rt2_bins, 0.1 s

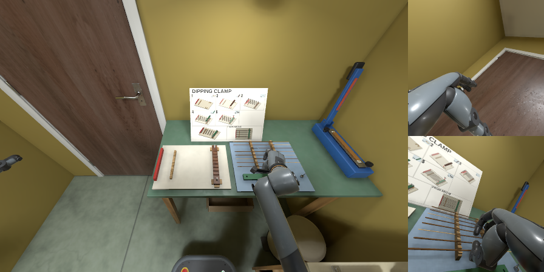R 525 -283 78, 36 0 -93, 83 -45 32, 2, tips 18 33 107, 25 60 109, 6 44 75, -13 40 67. L 339 484 393, 99 -10 10, -8 -97 -24, 96, tips 17 13 122, 29 -106 123, 6 -107 125, -18 -107 121. Base. Head 0 46. Camera 155 1 648, 69 0 -73, 0 -100 0

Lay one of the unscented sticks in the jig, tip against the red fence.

0 128 121 123 128 139 129 248 128 128 128 128 128 128 128 128 128 128 128 128 128 128 128 128 128 128 0 128 128 128 128 128 128 128 128 128 128 128 128 128 128 128 128 128
